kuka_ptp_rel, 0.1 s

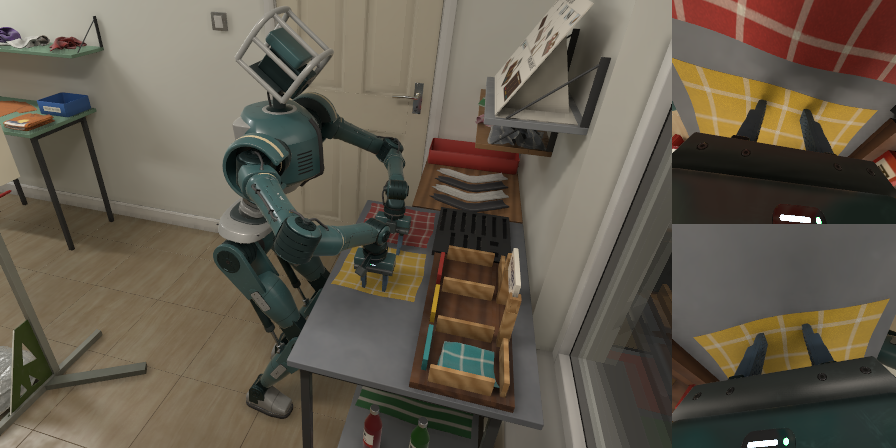R joints 84 50 -109 116 -102 62 -23, 382 -169 776, 1 15 -99, -100 0 -1, 50. L joints 62 26 -84 105 -113 82 -13, 388 28 775, -1 -15 -99, 100 1 -1, 48. Torso joints 344. Base. Camera 570 -1210 1629, -24 82 -52, 96 30 2

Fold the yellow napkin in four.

R: PTP_REL {A1 -0.13, A2 -0.15, A3 -0.02, A4 -0.19, A5 -0.04, A6 -0.08, A7 -0.01}
L: PTP_REL {A1 -0.11, A2 0.06, A3 -0.07, A4 -0.13, A5 -0.06, A6 -0.15, A7 -0.14}
